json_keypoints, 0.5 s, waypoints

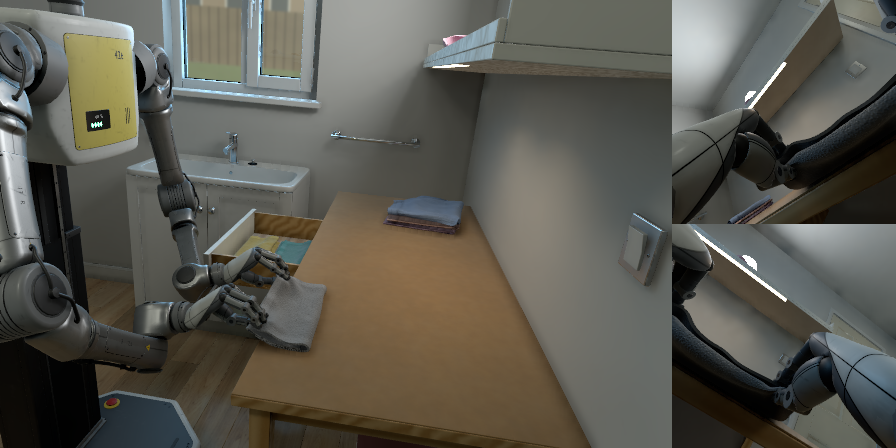R 496 -95 845, 94 4 -34, 34 1 94, 3, tips 16 36 135, 25 54 136, 5 56 136, -11 52 132. L 494 111 844, 89 27 -37, -36 -8 -93, 3, tips 16 -37 135, 25 -56 136, 6 -55 136, -12 -52 132. Base. Camera 735 -912 1363, -11 94 -33, 99 14 8
{"right": {"points": [383.4, -99.0, 885.9, 492.2, -94.7, 834.2, 499.9, -94.4, 855.5], "thumb": [16.0, 35.9, 135.2], "index": [24.8, 53.7, 135.6], "middle": [4.7, 56.0, 136.2], "ring": [-11.4, 51.6, 131.7]}, "left": {"points": [387.4, 78.2, 888.4, 489.9, 110.2, 833.7, 498.1, 111.9, 854.9], "thumb": [16.2, -36.6, 135.2], "index": [25.2, -55.7, 136.1], "middle": [5.5, -55.5, 136.0], "ring": [-11.6, -52.0, 132.0]}, "base": [0.0, 0.0, 0.000]}

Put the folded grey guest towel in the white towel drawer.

{"right": {"points": [403.7, -99.0, 946.2, 498.4, -95.1, 871.9, 509.4, -94.7, 888.6], "thumb": [20.7, 74.7, 117.4], "index": [19.6, 33.3, 125.7], "middle": [5.3, 43.4, 129.5], "ring": [-11.4, 52.1, 131.4]}, "left": {"points": [407.4, 78.8, 946.7, 496.4, 109.8, 871.7, 507.6, 111.3, 888.2], "thumb": [21.0, -74.3, 118.1], "index": [19.9, -33.7, 125.5], "middle": [5.4, -43.9, 129.5], "ring": [-11.6, -51.8, 131.7]}, "base": [0.1, 0.1, 0.000]}
